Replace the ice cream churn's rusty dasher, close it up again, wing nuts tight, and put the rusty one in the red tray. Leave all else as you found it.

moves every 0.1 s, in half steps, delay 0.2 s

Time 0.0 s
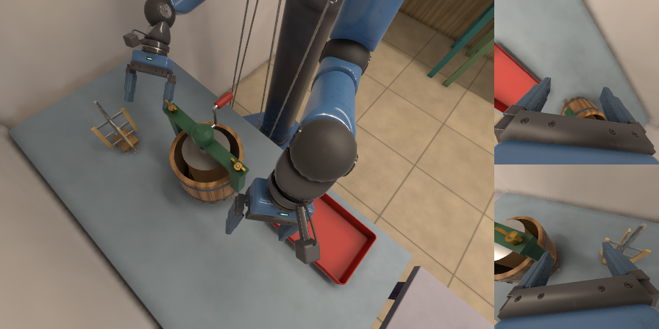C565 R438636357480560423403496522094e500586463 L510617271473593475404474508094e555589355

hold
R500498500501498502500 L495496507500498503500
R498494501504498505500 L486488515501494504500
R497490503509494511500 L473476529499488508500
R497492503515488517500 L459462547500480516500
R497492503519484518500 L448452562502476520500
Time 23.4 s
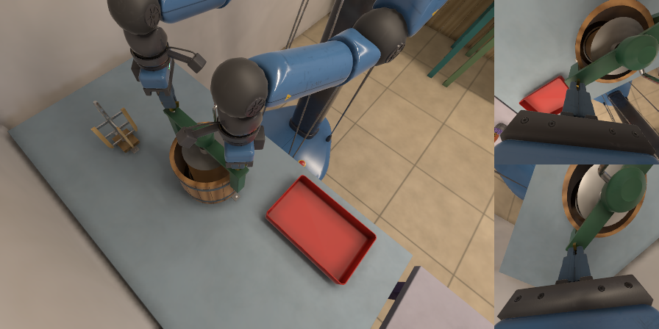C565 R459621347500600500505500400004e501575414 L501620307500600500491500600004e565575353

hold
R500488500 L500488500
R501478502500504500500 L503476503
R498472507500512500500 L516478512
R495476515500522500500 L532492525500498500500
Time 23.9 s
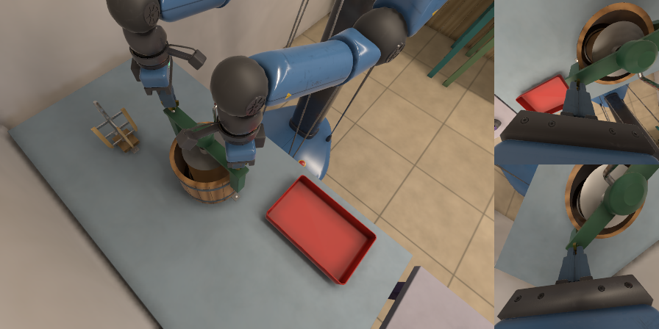C565 R459619347500600500509500400004e501575414 L501619307500600500488500599004e565575353

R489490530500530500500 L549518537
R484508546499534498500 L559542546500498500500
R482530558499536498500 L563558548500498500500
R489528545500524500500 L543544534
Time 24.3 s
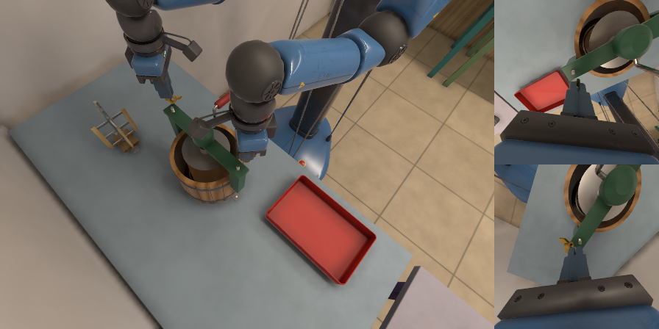C565 R458615350500600500493499400000e501576415 L507618312500600500487500599004e571579357

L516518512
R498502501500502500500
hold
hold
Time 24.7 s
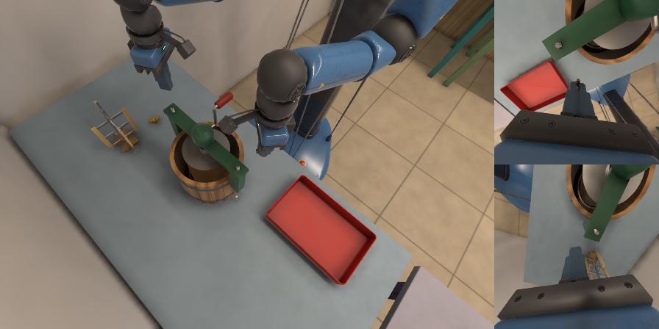C565 R456619359500600499476499403000e502579422 L517627319500600499486501599004e581584364

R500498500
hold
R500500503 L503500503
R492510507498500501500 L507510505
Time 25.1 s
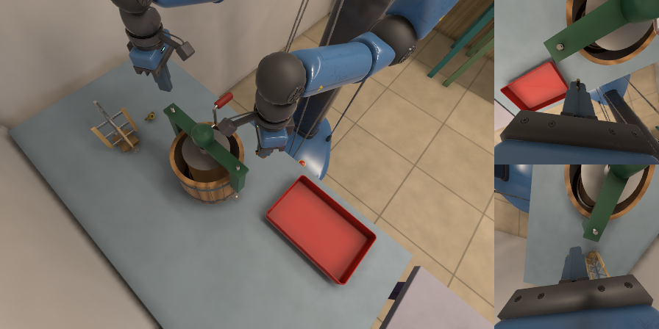C565 R455620359500600499476499403000e502579422 L516627319500600500486500599004e580584364

R484522512495500504510 L515524508
R470542521491500511500 L526544514500498500500
R454558530486500518530 L537564524
R445568538483500520500 L548576530500498500500
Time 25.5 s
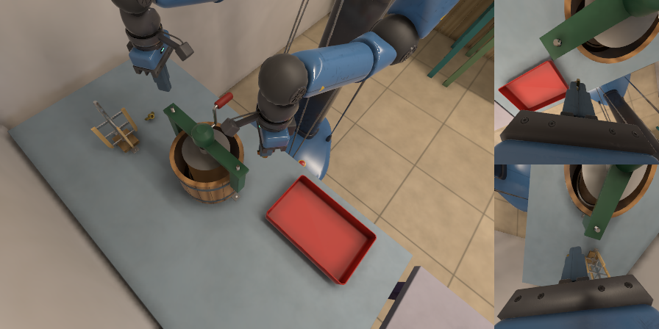C565 R453622360499600497476497403000e502580423 L518629320500600500486500599004e582585365

R443572542483500520527 L553580533
R445576543491500514500 L554582535500498500500
R445578543498500504506 L556582533500496500500
R443578544508500493500 L556580533
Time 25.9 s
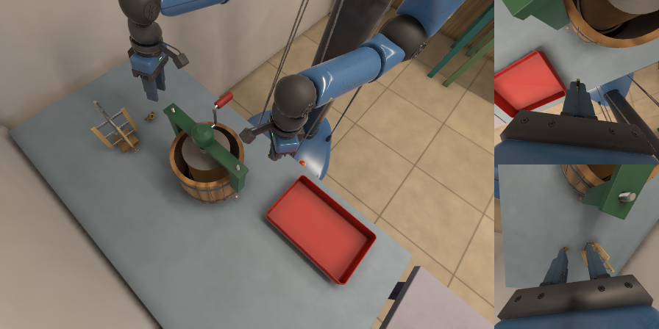C565 R442637368486598486477483404044e506584433 L528645326500600500485500599004e592588372

R446576545514500485500 L557576535500496500500
R452568542517500483500 L556570533
R459558538517500483500 L553564530498496501500
R471542531512500487500 L540560524
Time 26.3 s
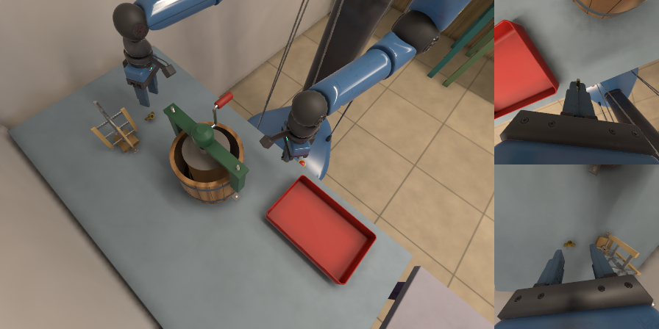C565 R430654378490599490476488404050e498582432 L540663333500600500482500598004e603590380

R482528521 L523556514500498500500
R489516512503500497500 L510544505
L503530500500500500522
L500516500
